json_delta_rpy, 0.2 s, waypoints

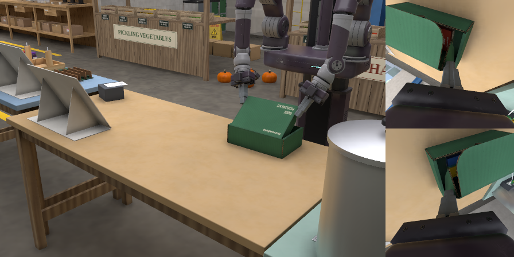R 412 -118 153, 42 37 -83, -9 93 37, 0. L 407 133 153, 42 -36 -83, 6 93 -37, 0. Base. Camera 1780 775 662, -71 -61 -36, -65 76 0

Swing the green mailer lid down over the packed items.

{"right": {"position": {"x": -11.9, "y": 3.5, "z": -27.4}, "rotation": {"roll": 0.3, "pitch": -5.6, "yaw": 0.8}}, "left": {"position": {"x": -12.1, "y": -4.3, "z": -26.9}, "rotation": {"roll": -0.4, "pitch": -5.8, "yaw": -1.0}}, "base": {"forward": -0.4, "left": -0.1, "turn_left": 0.0}}
